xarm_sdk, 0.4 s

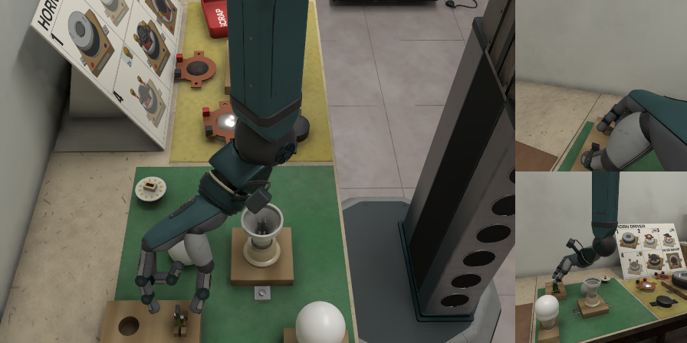R 450 396 83, 0 67 -74, 100 0 0, 22, tips 15 21 124, 15 72 126, 6 44 74. Camera 347 722 736, 0 -64 -77, -100 0 0
arm.set_servo_cartesian([449.6, 395.7, 83.1, 180.0, -42.2, 90.0])
arm.set_gripper_position(198)
arm.move_thumb(15.4, 20.7, 124.5)
arm.move_index(15.1, 72.5, 125.5)
arm.move_middle(6.3, 43.7, 74.5)

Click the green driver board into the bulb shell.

arm.set_servo_cartesian([450.5, 395.1, 67.0, 179.9, -42.4, 89.8])
arm.set_gripper_position(91)
arm.move_thumb(15.4, 29.2, 124.5)
arm.move_index(15.2, 62.9, 125.5)
arm.move_middle(6.2, 43.0, 74.5)
